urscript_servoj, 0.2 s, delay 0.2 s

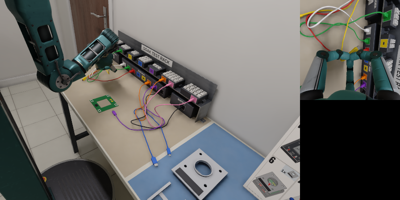R joints -13 -3 118 38 -109 39, 405 178 89, 53 37 -77, 82 -45 35, 0, tips 0 -9 138, 6 3 136, -9 5 138. Torso joints 721. Base. Camera -30 -603 554, 56 57 -60, 76 -64 9
servoj([-0.2318, -0.0564, 2.0603, 0.6673, -1.9074, 0.6720])
rq_move(255)
set_thumb([0.000, -0.009, 0.138])
set_index([0.006, 0.003, 0.136])
set_middle([-0.009, 0.005, 0.138])
set_torso([0.721])
set_base([0.000, 0.000, 0.0000])

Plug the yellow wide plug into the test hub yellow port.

servoj([-0.0899, -0.0228, 1.9523, 0.6089, -1.7491, 0.9320])
set_thumb([0.000, -0.001, 0.132])
set_index([-0.001, -0.001, 0.131])
set_middle([0.001, -0.001, 0.130])
set_base([0.000, 0.000, -0.0005])
